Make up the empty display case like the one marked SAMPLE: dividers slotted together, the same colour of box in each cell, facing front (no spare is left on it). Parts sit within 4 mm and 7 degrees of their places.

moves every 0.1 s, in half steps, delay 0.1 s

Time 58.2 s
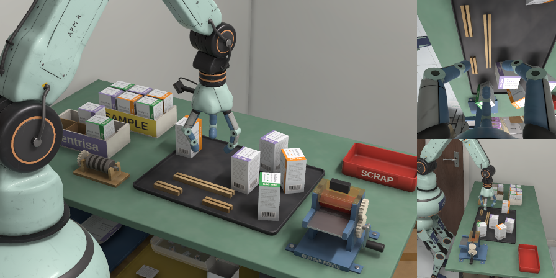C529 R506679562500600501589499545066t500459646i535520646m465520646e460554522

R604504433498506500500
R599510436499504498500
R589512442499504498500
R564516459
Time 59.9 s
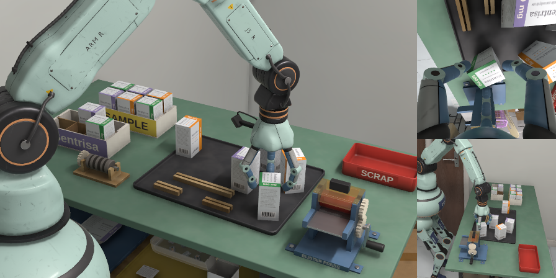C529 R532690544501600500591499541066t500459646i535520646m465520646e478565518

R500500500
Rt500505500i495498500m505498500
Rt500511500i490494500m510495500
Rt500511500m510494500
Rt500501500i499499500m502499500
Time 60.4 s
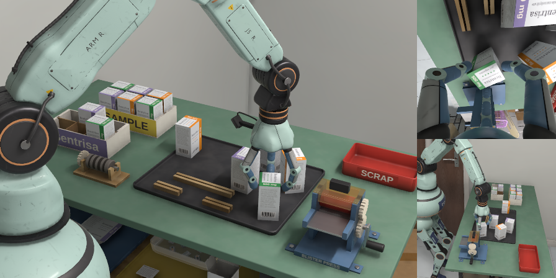C529 R532690544501600500591499541053t500466646i530518646m470518646e478565518

Rt500502498i496497498m505497498
Rt500506498i491495497m509495497
R500498500t500508498i490495497m510494497
R500482500t500509498i489495497m510494497
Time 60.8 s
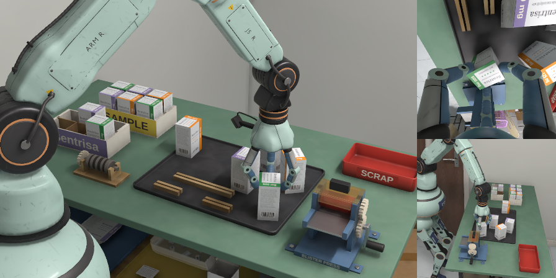C529 R532690544501600500591499541051t500467646i529516646m471517646e478565518

R498462501i490495497
R490434506500496500500
R480414515500494500500
R457410532500488502500
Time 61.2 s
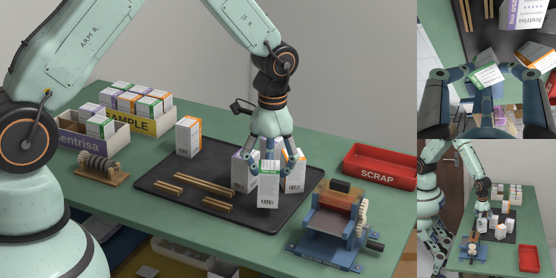C529 R530677546501600501590499543050t500467646i528517646m471517646e471557515

R434420547501482502500
R421434558502478500500
R411446564502476500500
R406458569501474502500
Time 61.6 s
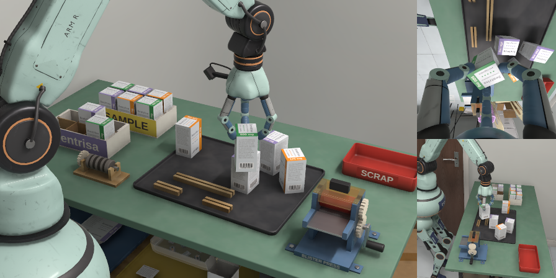C529 R514662558501600502583498556050t500467646i528517646m471517646e457548515

R406466569503474503500
R406474569503474503500
R401476572504474501500
R401482572504472501500
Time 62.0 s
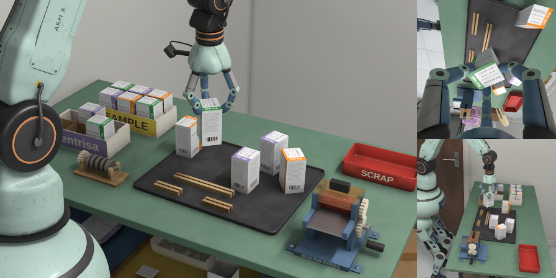C529 R493656573500600504570497571050t500467646i528517646m471517646e446545516

R401486572503472503500
R401490572503472503500
R401492572504474501500
R401496572504474501500
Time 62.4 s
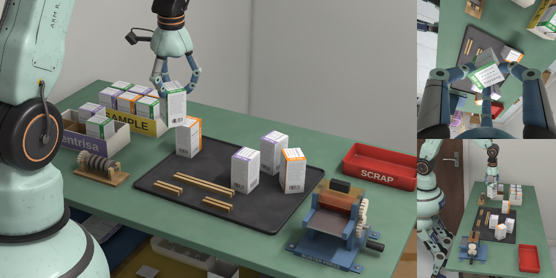C529 R472653589499600506555496584050t500467646i528517646m471517646e439544520

R401498574504472501500
R401500574504472501500
R401502572506474501500
R401506572506474501500
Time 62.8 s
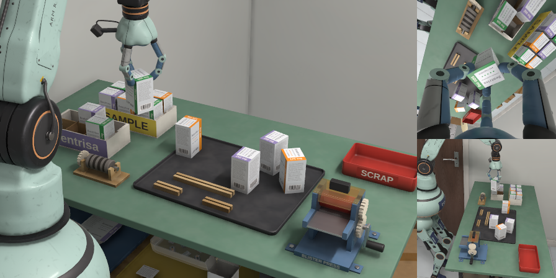C529 R450653605498600508537494593050t500467646i528517646m471517646e433547528

R403508572504472499500
R401512574504472499500
R401514572506474500500
R401518572506472500500i491494497m510493497
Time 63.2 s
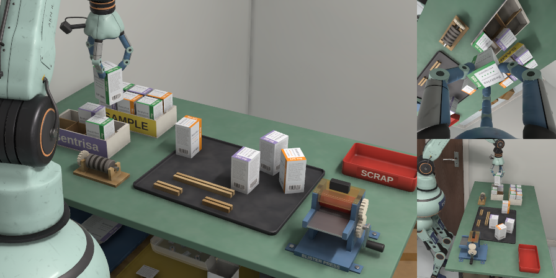C529 R429655621498599510517491598050t500467646i528517646m471517646e426553538

R404522570504472499500
R409528566504476501500
R417534559504478501500
R442536543504484499500
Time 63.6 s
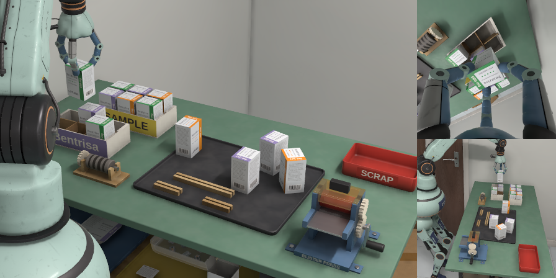C529 R410661635496599511498489599050t500467646i529516646m471517646e418563549

R471530524504492499500
R489518510
hold
hold
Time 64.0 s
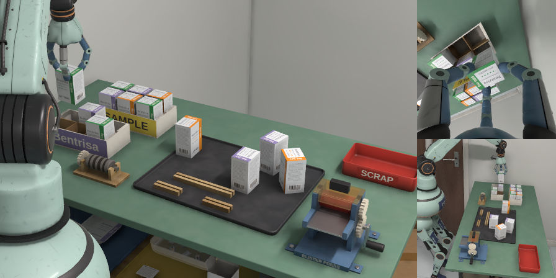C529 R406665638496599513495487599050t500467646i529516646m471517646e416566552

hold
R502512499500500502500
R503526497501500502500
R503536497
R500540498
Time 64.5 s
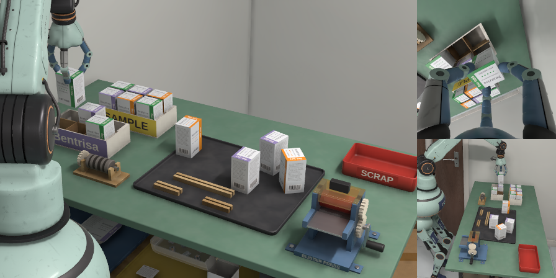C529 R406669638495599513495486599050t500467646i529516646m471517646e416568553

R500536500
R500526500
R500518500
R500512500
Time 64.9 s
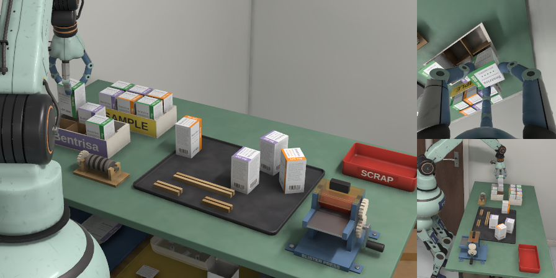C529 R406676638495599513495486599050t500467646i529516646m471517646e416570555

R501506496
R501504494
R501504496
R500508500498500500500
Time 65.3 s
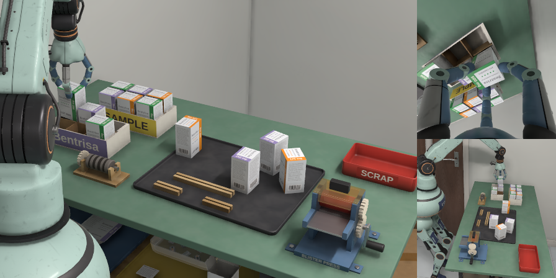C529 R406677637495599514495486599050t500467646i529516646m471517646e416570555

R499516506494500499500
R495522511489500495500
R494524515487500493500
R493528513487500493500
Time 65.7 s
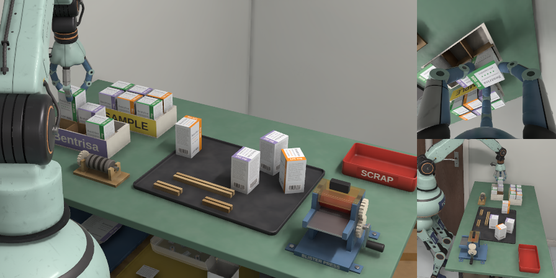C529 R405681639498600508495492600050t500467646i529516646m471517646e415577560

R496526509489500495500
R497526505493500496500
R497528503
R498528500500500500500
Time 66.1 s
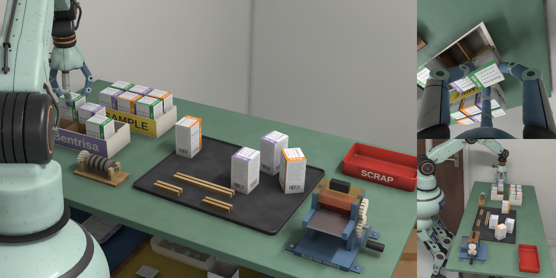C529 R405687640501600501495499600050t500467646i529516646m471517646e413584564

R500516500m509492497
hold
hold
R500500500t500506498i493496498m507495497
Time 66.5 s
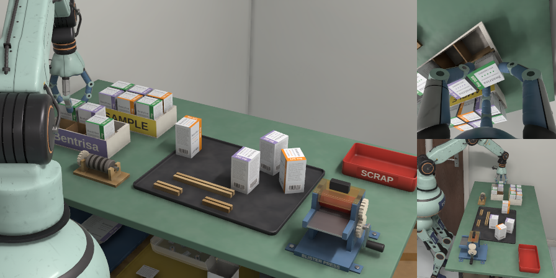C529 R405690640501600501495499600050t500467646i528516646m471516646e413585565

Rt500502499i498499499m503498499
Rt500499500i501501500m499501500
Rt500497500i503502500m497502500
Rt500495500i505502500m496503500
Rt500494500i506503500m495503500
hold
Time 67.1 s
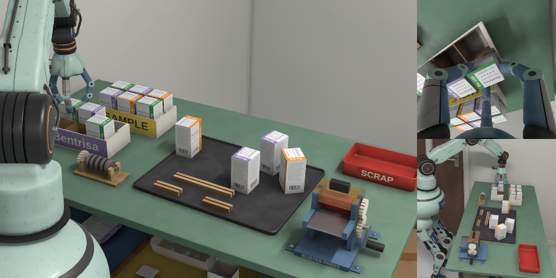C529 R405690640501600501495499600059t500463646i532518646m468519646e413585565

hold
R500498500
R500484500i500501501
R502468499
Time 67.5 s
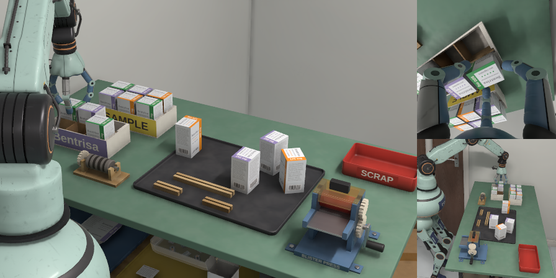C529 R405689640501600501495499600066t500459646i535520646m465520646e413585564

R512458495500502500500
R528454487500506500500
R558458474498512500500
R586464462498516500500
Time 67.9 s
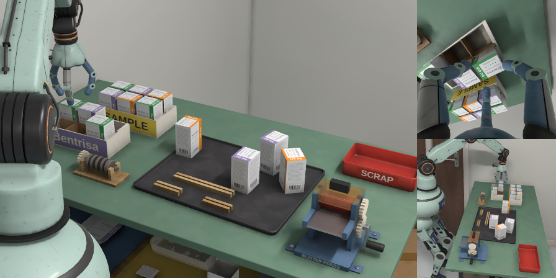C529 R409681638501600501498499600066t500459646i535521647m465520646e417577560

R603474454500518500500
R608480449500520500500
R606486449498520500500
R608488449498522500500
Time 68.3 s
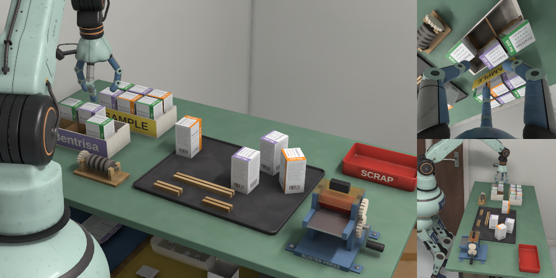C529 R431675628501600501512499599066t500459646i535521647m465520646e428567552

R607492451500522500500
R607496451500520500500
R607498451498520500500
R607496451498520500500
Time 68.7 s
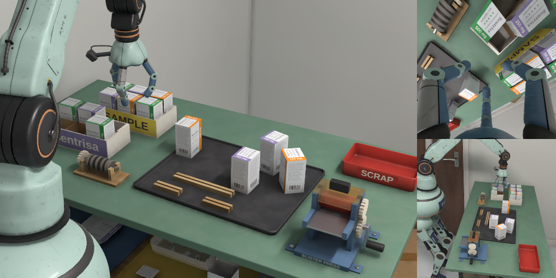C529 R454674617500600501527499596066t500459646i535521647m465520646e438562546

R608498449498520500500
R607500451500520498500
R610502450500522498500
R608502449500522500500
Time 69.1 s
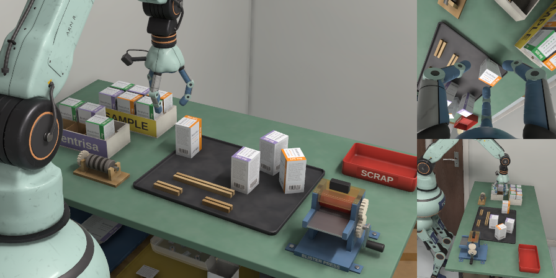C529 R477674605500600501542499591066t500459646i535521647m465520646e449561540

R605504450498520500500
R607506451499520498500
R610506450500520498500
R608508449500520500500
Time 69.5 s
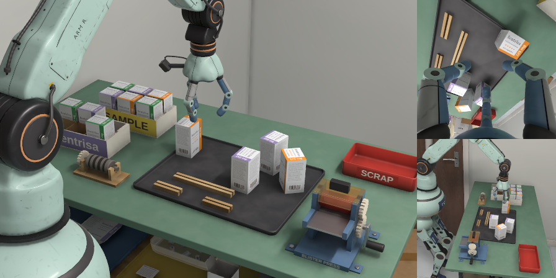C529 R501675594500600501555499583066t500459646i535521647m465520646e459563536

R607510451498520500500
R607510453499520498500
R605512450500520498500
R605514450500520498500
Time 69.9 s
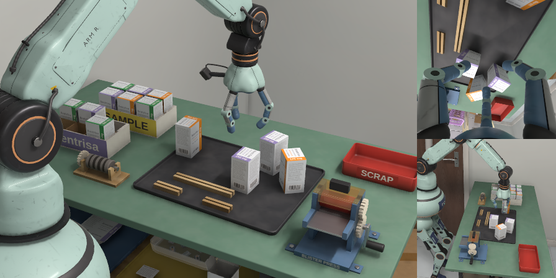C529 R524677583500600500567500574066t500459646i535521647m465520646e471569532

R603518452500520500500
R591520459500518500500
R566522469500514498500
R540520481500508498500
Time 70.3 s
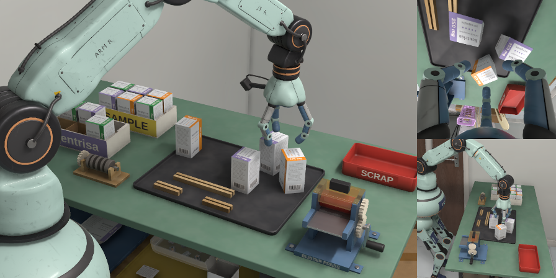C529 R545680573500600500577500564066t500459646i535521647m465520646e482578529

R517512492
hold
hold
hold
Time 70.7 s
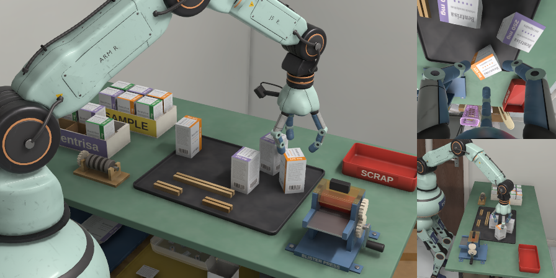C529 R548683571500600501578499562066t500459646i535521647m465520646e484580529

hold
R500514500
R498526500498500500500
R498532500
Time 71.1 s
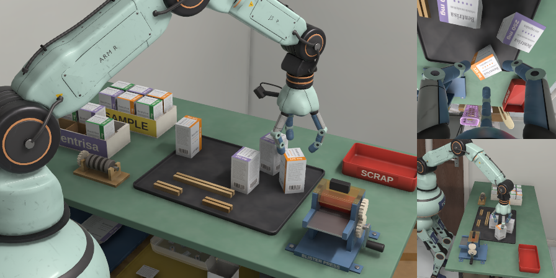C529 R548684571500600500578499562066t500459646i535521647m465520646e484581529

R500528500
R500518500
hold
hold
